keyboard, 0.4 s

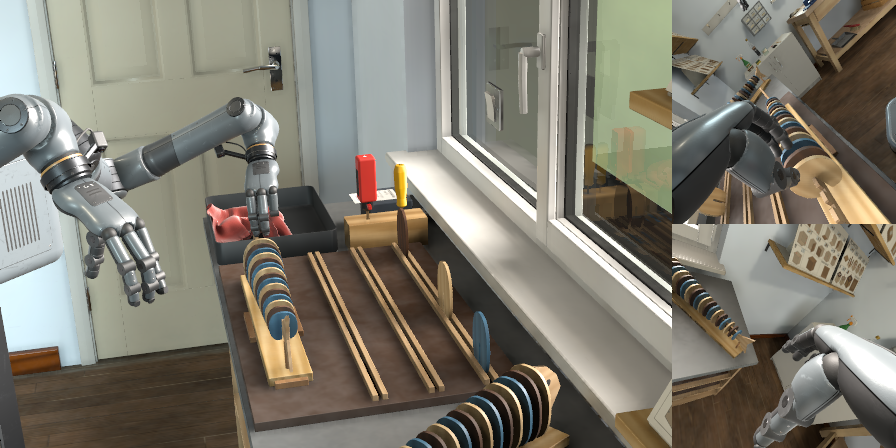R -304 519 1253, 0 100 0, 79 0 -61, 96, tips 17 -13 122, 29 106 123, 6 107 125, -18 107 121. L -194 739 2024, 5 99 -14, -7 14 99, 25, tips 17 -26 124, 25 -68 124, 6 -68 124, -13 -40 66. Base. Camera 1727, -2 34 94, 100 5 0

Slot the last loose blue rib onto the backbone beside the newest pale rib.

L> d62 r6 s51 q14 j1
